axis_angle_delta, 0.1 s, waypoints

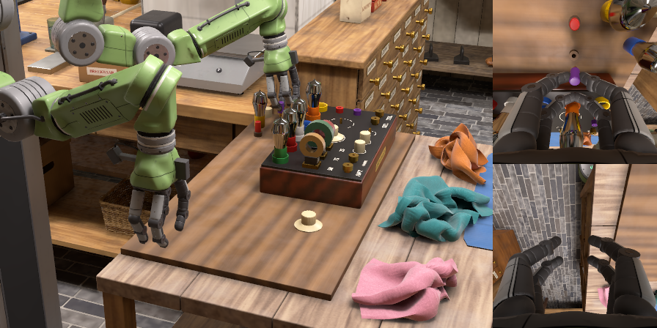R 472 -269 169, 0 0 -100, 0 100 0, 40, tips 18 -28 146, 18 28 146, -18 28 146, -18 -28 146. L 433 492 113, 21 1 -98, 0 100 1, 8, tips 19 12 145, 18 -13 146, -18 -4 145, -18 5 145. Base. Camera 1019 -1263 821, -33 84 -43, 93 37 0

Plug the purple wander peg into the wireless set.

right position: 0.0 0.1 -0.1; rotation: 0.54 -0.84 0.00 0.1; gripper: 4.0; thumb: 0.0 0.0 0.0; index: 0.0 0.0 0.0; middle: 0.0 0.0 0.0; ring: 0.0 0.0 0.0
left position: 0.5 1.1 5.6; rotation: -0.66 0.37 -0.66 0.7; gripper: 0.0; thumb: 0.0 -3.6 -2.5; index: 0.0 5.0 -4.1; middle: 0.0 4.5 -4.3; ring: 0.0 -4.5 -4.2
base: 0.0 -0.1 0.0
